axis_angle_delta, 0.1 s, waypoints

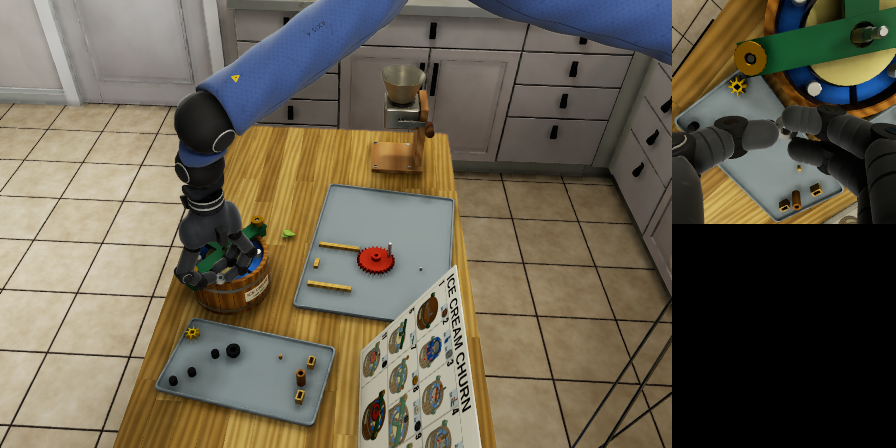R 937 -61 131, 1 1 -100, -65 -76 -1, 4, tips 0 -16 159, 15 7 158, -15 14 162. Base. Camera 581 627 947, 14 -73 -67, -98 -20 1

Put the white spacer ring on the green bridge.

position: 4.3 -9.4 4.2; rotation: -0.16 0.98 -0.10 0.5; gripper: 0.0; thumb: 0.0 0.5 -0.2; index: 0.0 -0.1 0.0; middle: 0.0 -0.7 -0.4
base: 0.0 0.0 0.0
